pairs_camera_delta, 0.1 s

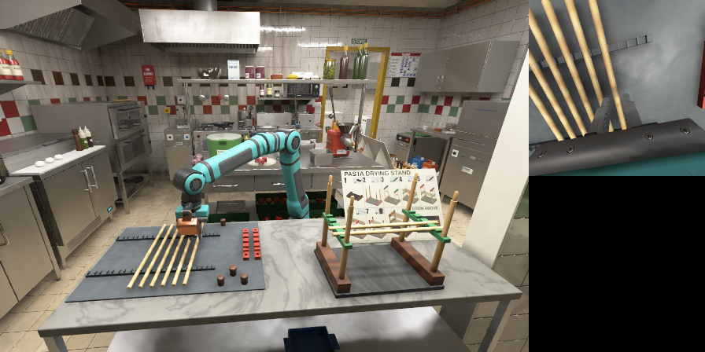R -261 229 904, 0 94 34, 100 -4 9, 23. Base. Camera 589, 0 -94 -34

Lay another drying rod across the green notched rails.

position x=-4 y=+1 z=+2 rotation rx=+0.1 ry=+0.4 rz=+0.4 | base forward=+0 left=+0 turn_left=+0.0
